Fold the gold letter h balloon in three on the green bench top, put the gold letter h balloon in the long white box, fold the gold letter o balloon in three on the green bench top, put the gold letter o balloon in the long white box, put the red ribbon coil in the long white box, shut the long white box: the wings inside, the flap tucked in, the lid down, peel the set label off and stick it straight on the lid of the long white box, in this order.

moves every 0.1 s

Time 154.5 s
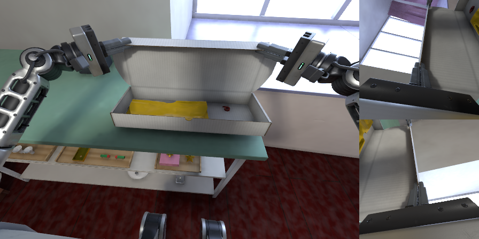C550 R553552352428501569501400502001e608579249 L465552360584502554500600497001e394580269

R500499500481499501500 L500498500482500502500
R500499499482499501500 L500498500482500502500
R500499499482500501500 L500498499482500501500
R500499499482500501500 L500498499482500501500
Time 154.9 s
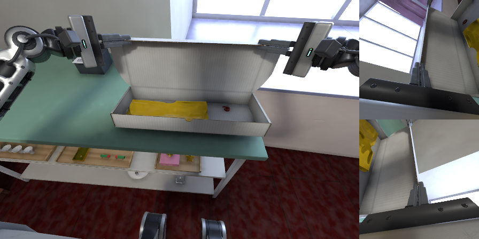C550 R553550352427517566503404528001e613569252 L465550360584518551497596471001e388570273

R500499499482500501500 L500498499482500502500
R500498497482500501500 L500498497482500502500
R499497487483499501500 L499496487483500501500
R498495479485499501500 L498495479486500501500
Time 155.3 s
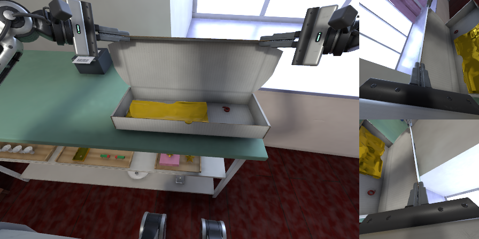C550 R553548350427531561505413549001e615562255 L465548359583531546495587450001e387563277

R499497484491500501500 L499497484491500501500
hold
R500500499 L500500499
hold
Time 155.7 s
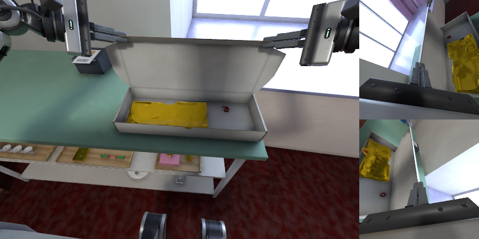C551 R553547345426536557506419558001e617560253 L464547353583536542494581441001e385560276

hold
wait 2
R500501500500500500511 L500501500500500500511
hold
L500500500
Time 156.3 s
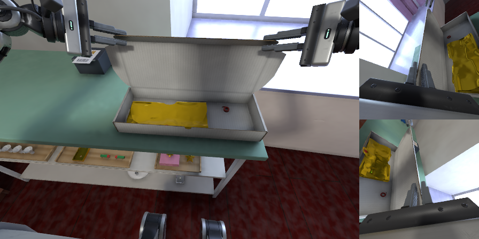C551 R553547345427536557506419558012e617560253 L464547353583536542494581441012e385560276

hold
R500500500500500500512 L500500500500500500512
L500500500
R501499499 L498500500
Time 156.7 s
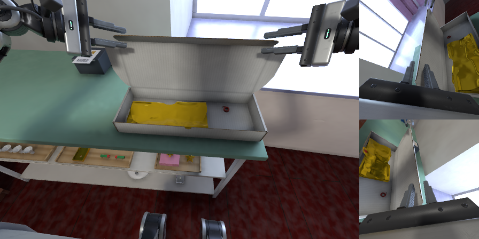C551 R553547345427536557506419558024e617560253 L464547353583536542494581441024e385560276

R514496496 L485497498
R529494492499500500500 L470494497
R534496492497500500500 L466495498497500500500
R531500496494499501503 L470500501493500500503
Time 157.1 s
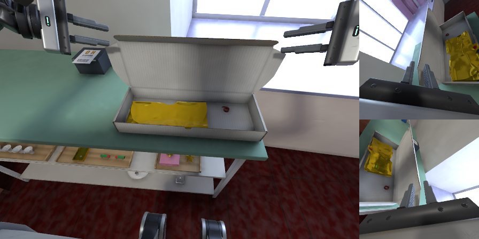C550 R565546342426538556506421561024e620558249 L452546353583538541494579439024e381558272

R526505502490500501500 L475505505489500501500
R521508505486500501500 L479508508486500501503
R519510506484500501500 L482510509485500501500
R518511506483500501500 L483511510484500501500
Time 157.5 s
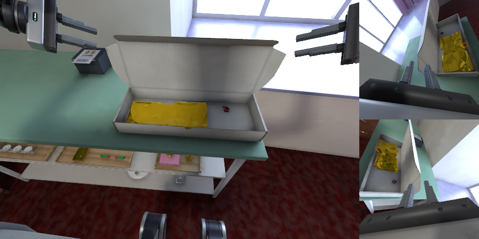C551 R575549344425547547507436577027e619555252 L443549356582547532493564424029e382555275

R517511506484500501500 L485512509483500502500
R514512506484500502503 L487512507483500501500
R511512505484500502500 L490512506484500501500
R507512504484500502500 L493512505484501501500
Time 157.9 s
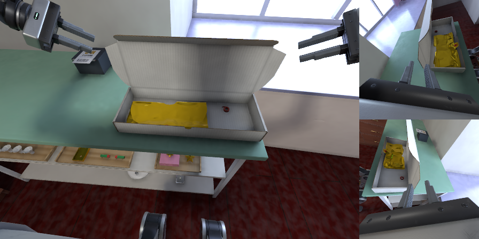C551 R580554346423555533509457590030e616552260 L437554360582555518492542410029e387553283

R504513503484500502500 L497512504484501500500
R501513503484500502500 L500513503484500500500
R499512502484500502500 L501513502484500500500
R499513502484499503500 L502513502484500500500
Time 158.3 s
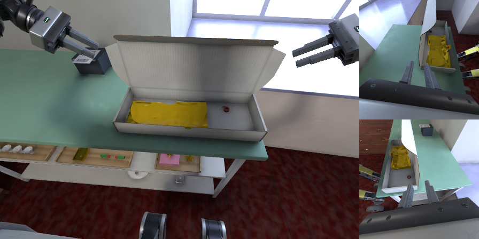C551 R581559347421558521510478597030e612550268 L437559361582558505491521403029e392551290

R499513503484499503500 L502513502484500500500
R498512503485500503500 L502512502484500500500
R498508501490500502500 L501507501490500500500
hold
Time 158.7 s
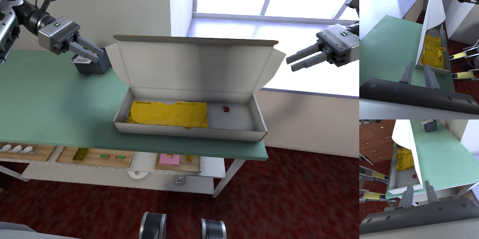C551 R580564348418557508509500600030e606548275 L438564361582557492491500400029e398550295

L500500500
hold
R499500500 L502500500
R489500501 L511500499
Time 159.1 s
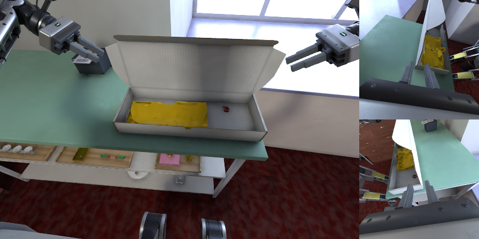C551 R579564348418557508509500600030e606548275 L439564361581558493491500400029e399550296

R478500502 L521500498
R472500502 L527500498
R473500502500501500485 L527500498500500500487
R483500501500505500500 L518500498500496500500
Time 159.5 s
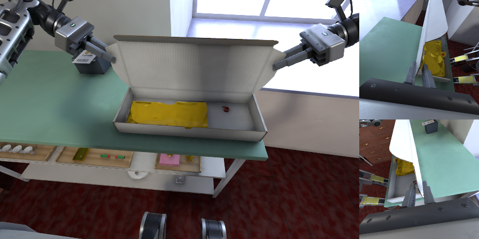C551 R568564349419557509511500599015e605551275 L450564360581558493491500400016e399553295

R493500499500509500489 L507500498500491500492
R498499498500512500500 L501499498500488499500
R499500499500513500500 L501500499500487499500
R499500499500515500500 L501500498500485500500
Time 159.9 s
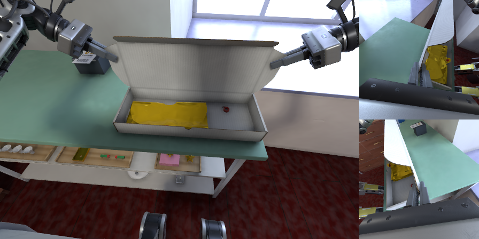C551 R567564348422558524529500596005e610554268 L451564360581557509510500401006e394556289

R499500498500516500500 L500500498500483500500
R499500497500517500500 L501500498500483500500
R499500498500517500500 L501500498500483500500
R499500498500517500500 L501500498500483500500
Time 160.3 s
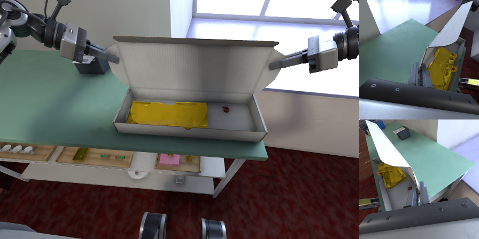C551 R567564348430558541550500586006e616556257 L451564359577558527533500406007e386556280

R498500498500517500500 L501500498500483500500
R498500499500517501500 L501500498500483500500
R498500499500517501500 L502500498500483500500
R498500498500517500500 L502500498500483499500
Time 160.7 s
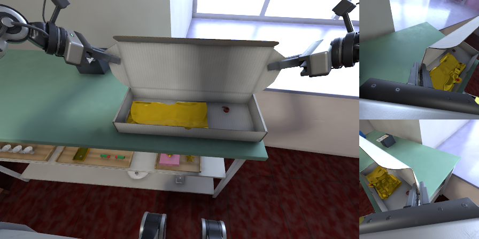C551 R566564347442557558571500570005e620554250 L452564358567558547557501418007e380554273

R498500498500517500500 L502500498500483499500
R498501499500517500500 L502500498500483500500
R498501499500517500500 L502500498499483500500
R498501499499517500500 L502500499499483500500
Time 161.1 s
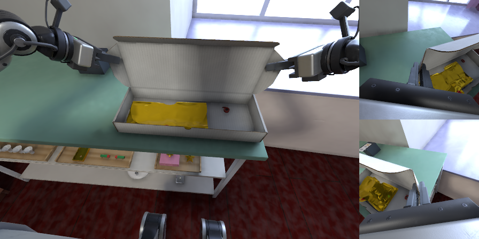C551 R565564346462558573589499547005e622553247 L452564357551558564578500438007e378551270

R497500499499518500500 L502501499500483500500
R497500499500518500500 L502500499500482500500
R497500500500517501500 L503500499500482499500
R498500500500517501500 L503500500500483499500
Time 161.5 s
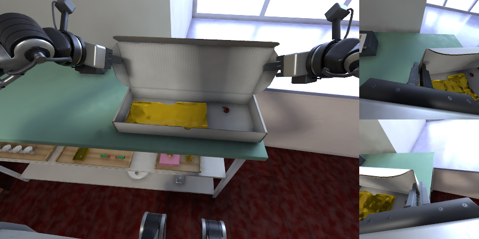C551 R564564346482557580598500521005e620555250 L454564356532557575592500461006e380554273

R498500500500517500500 L502501500500483500500
R497501500500518500500 L502501500500482500500
R497501500499518500500 L502501500499482500500
R497501500499517500500 L503501499499483500500
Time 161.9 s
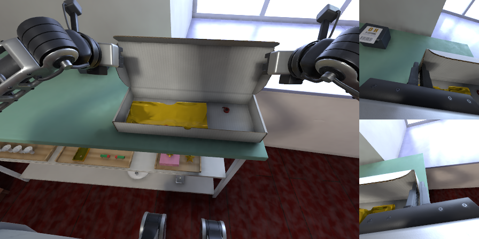C551 R563564346504557582600500495005e615559258 L454564356512557581599500486006e387560280

R498500500500517499500 L502500499500484500505
R499500499500511499500 L500501499499496501500
R499501500499504500504 L498501499499510501505
R499501500499501500504 L496501498500517500500
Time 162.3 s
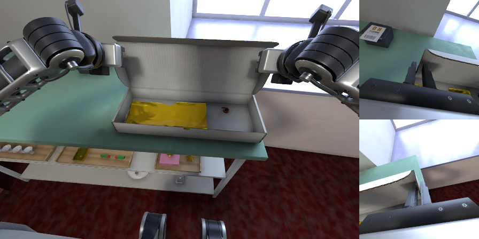C551 R562564346515557581598500482009e610561265 L454564356512557581599500485016e389561282

R500500500500500500497 L496500497500518500500
L497500498500511500500
hold
hold
hold
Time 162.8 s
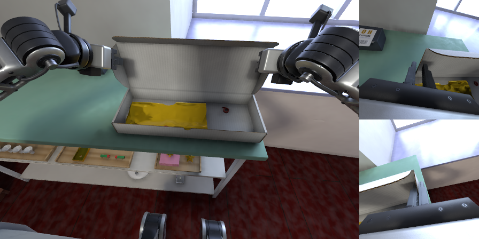C551 R562564346515557581598500482002e610561264 L453564355523557579596500472016e383557275

hold
R500500500500500500495 L498500498499508500505
L495500496499516500509
L491500495500518500500
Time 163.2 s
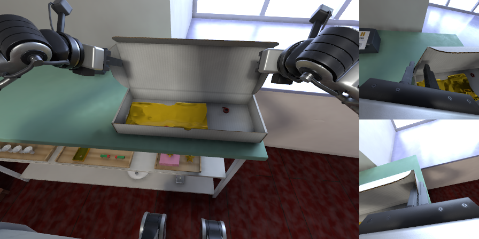C551 R562564346514557581598500482001e610561264 L452564354535558574590500457025e380554271

L490500494500518500504
L488500492500518500500
L486499493500518500503
L487500495500518500500
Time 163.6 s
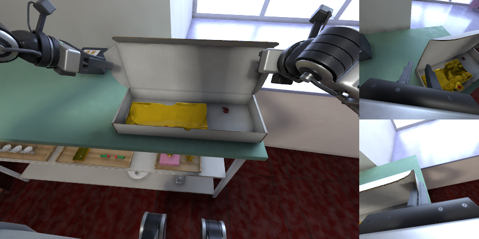C550 R562564346514557581598500482001e610561264 L446564351553558562576500435032e373545262

L490500497500518500500
L493499499500519500500
L495498502500519499500
L497499504500518500500
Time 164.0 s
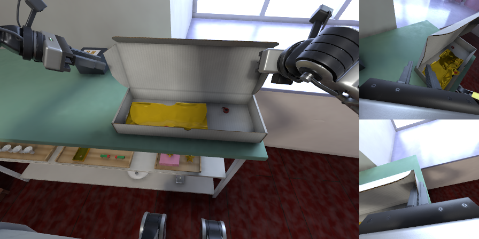C551 R562564346514557581598500482001e610561264 L443564351569557545555500416032e374546262

L498499506500518500500
L499499507500518500500
L498499507500518500503
L498499507500518500500
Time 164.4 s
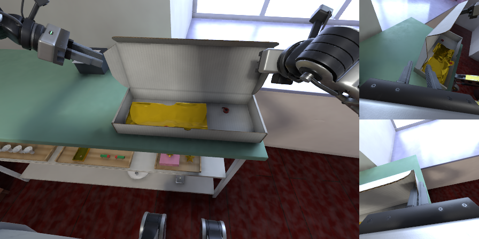C551 R562564345514557581598500482001e610561264 L442563354578557524529500404035e380553273

L498499507500518500500
L498499507500518500500
L497499507500518501500
L498499509500517501500
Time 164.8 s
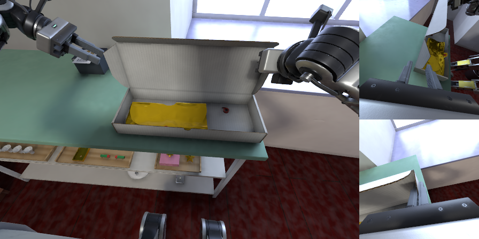C551 R562564346514557581598500482001e610561264 L441562358582557501501500400035e390553287

L503499510500515500500
L517499509500509500500
L530500507
L532501501
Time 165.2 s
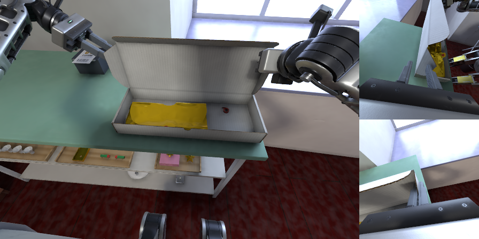C551 R562564346514557581598500482001e610561264 L448562361582557492490500401035e400551296

L530500495500499500496
L528499493
L527499493500500500487
L517500496
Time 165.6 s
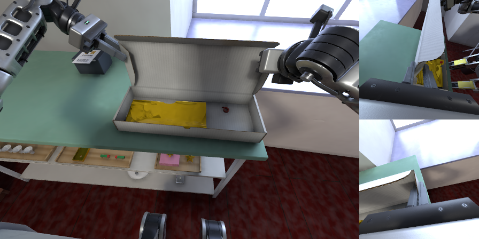C551 R563564346515557581598500482001e610561264 L461562358581558492490500400021e401554296

L507501500500500500490
hold
L500500501500500499494
L500500501500500499494
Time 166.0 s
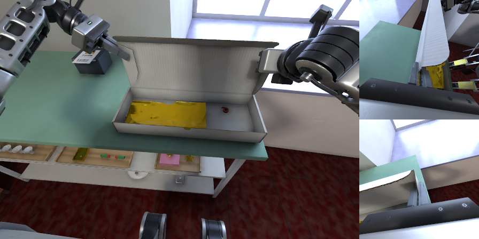C551 R563564346515557581598500482001e610561264 L462562358581557491489500401006e401554296

L501500502500499500500
hold
hold
L500500501500499500490
hold
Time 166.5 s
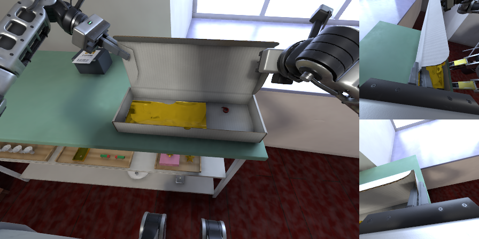C551 R563564346515557581598500482001e610561264 L462562358581557491489500401006e402554297

hold
hold
R499500500500500500510
R499500500500499500516
R501500499500496499500
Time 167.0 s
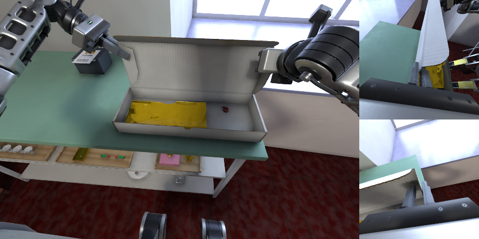C551 R562564346514557581598500482017e610561265 L462562358581557491489500401005e402554297

R502500499500493500500
R502500498500489500500 L500500500
R503500498500485500503
R504500497500483500500e519487475
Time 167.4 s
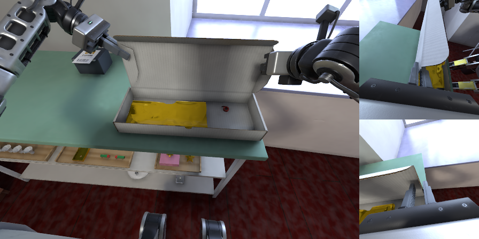C551 R563564345504557582600500496020e615559258 L462562358581557491489500401005e402554297

R504500497500483500500
R505500496500483500500
R507500494500482500506
R509500492500482500500
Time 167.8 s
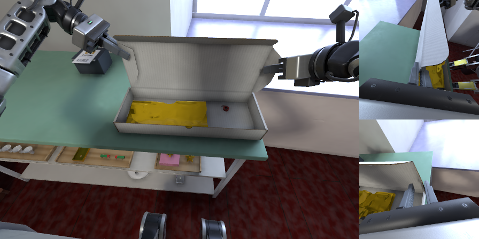C551 R565564343479558579597499526026e622553247 L462562359582557492490500401005e402554297

R510499492500483501503
R511500491500483501500
R512500491500482500503
R510499494500482500500
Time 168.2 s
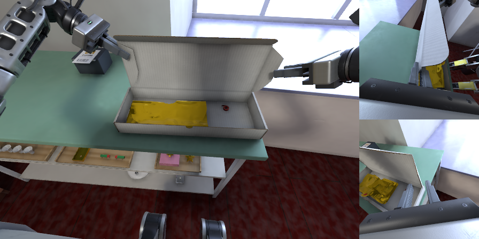C551 R570564339459557571586500550032e626547237 L462562359582557492490500401005e402554297

R508499497500482500500
R506500500500482500500
R504500502500482500500
R503499505500482500500
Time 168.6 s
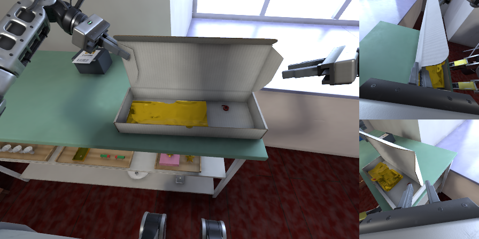C551 R573564339441557557570500572032e625549240 L462562359582557492490500401005e402554297

R503498506500482500500
R503498507500483499500
R503499507500483499500
R503499506500482500500
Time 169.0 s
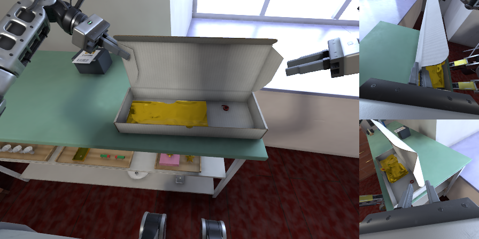C551 R575563342428558539548500588032e620552251 L462562359582557492490500401005e402554297

R503499506500483500503
R503499507500483500500
R503499507500483500500
R502499510500484500500
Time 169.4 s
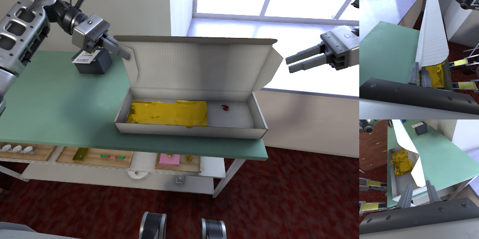C551 R576562344420557518522500597035e613551265 L462562358582557492490500401005e402554296

R498499512500487499500
R484500512500492499500
R471500509
R468500504
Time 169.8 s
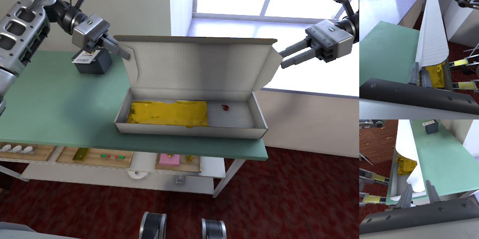C551 R572562349418557507509500600035e605549276 L462562358582557492490500401005e402554296

R471500499500501500496
R472500498
R472500498500500501489
R475500499
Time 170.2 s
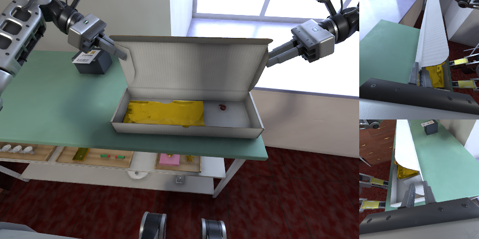C550 R562562349419559509511500599021e606551275 L459562359581558492490500400005e401553296

R480500500500497502489
hold
R483500500501497502489
R483500501
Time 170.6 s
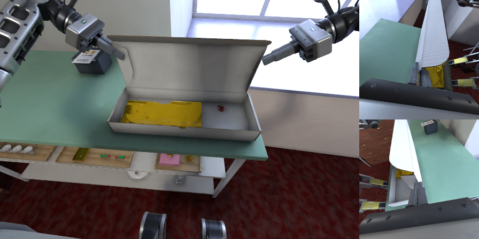C551 R560562349420559509512500599000e605551275 L458562359580559492490500401005e401553296

hold
hold
hold
R493500499
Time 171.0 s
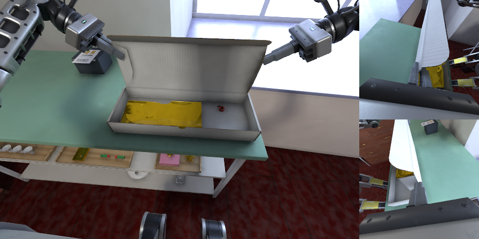C551 R560562350420559509511500599000e605551275 L458562359580559492490500401005e401553296

R504500498500498502510
R512500499500499502509
R517500500501499502526
R520500500
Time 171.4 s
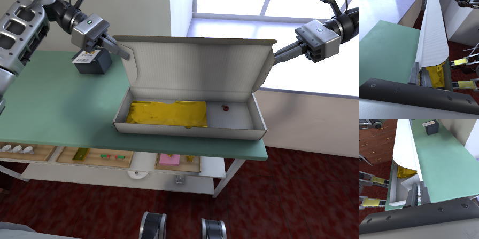C551 R566562349419558508509500600016e605550275 L462562358581558492490500401005e402554297

R519500501
R512500501
R505500500
hold
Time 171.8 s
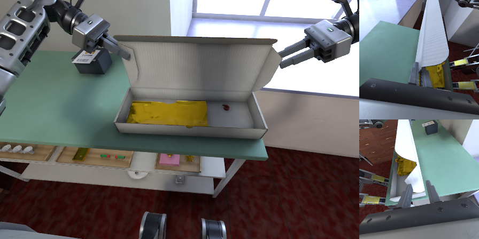C551 R571562349418557508509500600034e606549276 L462562359581558492490500401005e402554297

hold
hold
R499500509500499500509
R497500515500498500500
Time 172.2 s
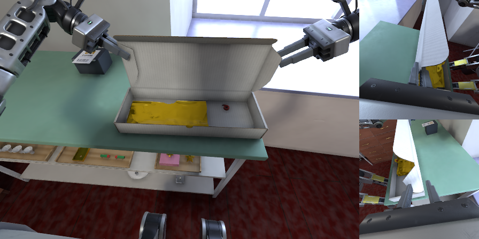C550 R571562352418557507508500600043e604548277 L462562359581558492490500400005e402554297

R488500510
R483500501
R488500498
R496500500500500500500
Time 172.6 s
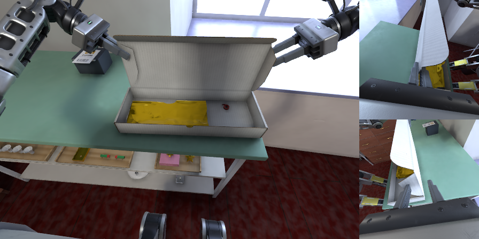C551 R566562353418557506507500600043e602548280 L462562359581557492490500400005e402554296

hold
hold
R490500499500499500495
R481500499500499500487
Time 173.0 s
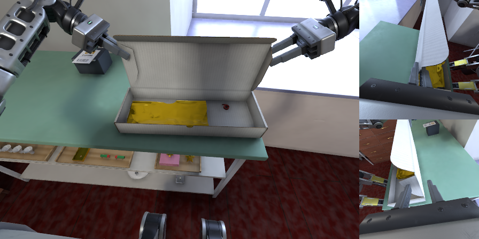C551 R563562353418557505506500600031e601548280 L462562359581557492490500400005e402554296

R477500498
R479500497
R487500498
hold
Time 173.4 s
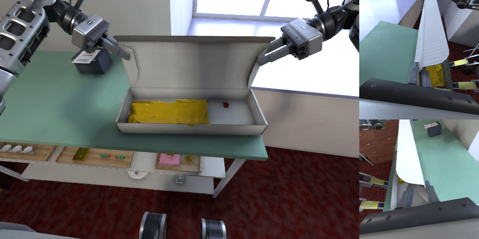C551 R556562352418557505506500600031e601550279 L462562359581557492490500400005e402554296

hold
R500500500500500500490
hold
hold
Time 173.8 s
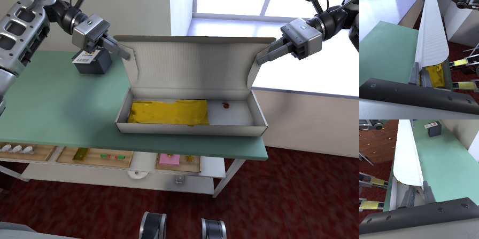C551 R556562352418557505506500600021e601550279 L462562358581557492490500401005e402554296

R500501500500500500497
hold
hold
R500501500500500500490
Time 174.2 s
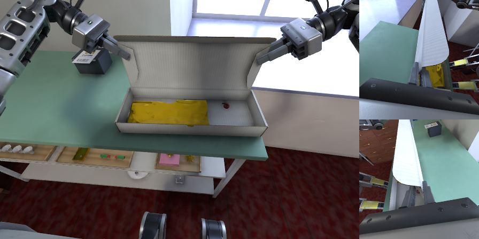C551 R556562352418557505506500600009e601550280 L462562359581557492490500401005e402554297

hold
hold
R500500501500500500495
R499500501
